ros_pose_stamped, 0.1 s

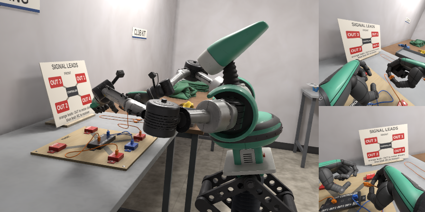R 534 22 123, 38 60 -70, 89 -43 12, 0, tips 17 38 107, 19 51 108, 7 44 65, -10 42 57, -22 41 52. L 562 78 132, -23 -68 -70, -90 43 -12, 12, tips 18 -28 106, 18 -66 107, 7 -43 74, -10 -40 66, -21 -39 60. Base. Camera 46 1324 419, 24 -95 -19, -96 -26 8
right_pose: {position: {x: 0.5340, y: 0.0221, z: 0.1227}, orientation: {x: -0.770, y: -0.509, z: -0.352, w: 0.156}}
right_gripper: {position: 0.0000}
right_thumb: {thumb_x: 0.0172, thumb_y: 0.0376, thumb_z: 0.1065}
right_index: {index_x: 0.0192, index_y: 0.0510, index_z: 0.1077}
right_middle: {middle_x: 0.0068, middle_y: 0.0442, middle_z: 0.0646}
right_ring: {ring_x: -0.0105, ring_y: 0.0421, ring_z: 0.0574}
right_little: {little_x: -0.0220, little_y: 0.0414, little_z: 0.0525}
left_pose: {position: {x: 0.5619, y: 0.0778, z: 0.1315}, orientation: {x: 0.472, y: -0.792, z: 0.251, w: 0.296}}
left_gripper: {position: 0.0120}
left_thumb: {thumb_x: 0.0177, thumb_y: -0.0279, thumb_z: 0.1062}
left_index: {index_x: 0.0177, index_y: -0.0663, index_z: 0.1075}
left_middle: {middle_x: 0.0066, middle_y: -0.0434, middle_z: 0.0741}
left_ring: {ring_x: -0.0098, ring_y: -0.0403, ring_z: 0.0660}
left_little: {little_x: -0.0210, little_y: -0.0387, little_z: 0.0598}
base: {forward: 0.0000, left: 0.0000, turn_left: 0.000}

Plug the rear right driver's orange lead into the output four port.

right_pose: {position: {x: 0.5338, y: 0.0221, z: 0.1224}, orientation: {x: -0.770, y: -0.509, z: -0.352, w: 0.156}}
right_gripper: {position: 0.0006}
right_thumb: {thumb_x: 0.0177, thumb_y: 0.0412, thumb_z: 0.1048}
right_index: {index_x: 0.0194, index_y: 0.0477, index_z: 0.1059}
right_middle: {middle_x: 0.0068, middle_y: 0.0442, middle_z: 0.0648}
right_ring: {ring_x: -0.0106, ring_y: 0.0422, ring_z: 0.0570}
right_little: {little_x: -0.0217, little_y: 0.0413, little_z: 0.0526}
left_pose: {position: {x: 0.5619, y: 0.0777, z: 0.1315}, orientation: {x: 0.472, y: -0.792, z: 0.251, w: 0.296}}
left_gripper: {position: 0.0122}
left_thumb: {thumb_x: 0.0177, thumb_y: -0.0271, thumb_z: 0.1070}
left_index: {index_x: 0.0177, index_y: -0.0662, index_z: 0.1075}
left_middle: {middle_x: 0.0066, middle_y: -0.0432, middle_z: 0.0736}
left_little: {little_x: -0.0207, little_y: -0.0386, little_z: 0.0598}
